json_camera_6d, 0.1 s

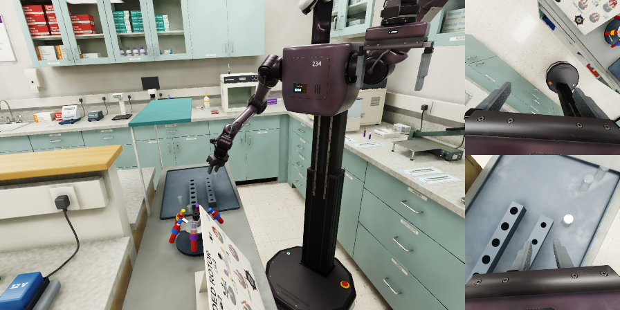R -108 86 1397, -33 70 64, 74 -22 63, 37. L 356 -164 581, 5 93 36, -72 -22 66, 110. Base. Camera 684, -5 -93 -36
{"right": {"position": [-0.108, 0.086, 1.397], "rotation": [-0.581, -0.683, 0.443, 0.744, -0.223, 0.630], "gripper": 0.037}, "left": {"position": [0.356, -0.164, 0.581], "rotation": [-0.695, 0.294, -0.655, -0.717, -0.221, 0.661], "gripper": 0.110}, "base": [0.000, 0.000, 0.000]}

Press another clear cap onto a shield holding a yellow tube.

{"right": {"position": [-0.105, 0.080, 1.448], "rotation": [-0.509, -0.736, 0.447, 0.809, -0.230, 0.541], "gripper": 0.037}, "left": {"position": [0.356, -0.164, 0.581], "rotation": [-0.695, 0.294, -0.656, -0.717, -0.221, 0.661], "gripper": 0.110}, "base": [0.000, 0.000, 0.000]}
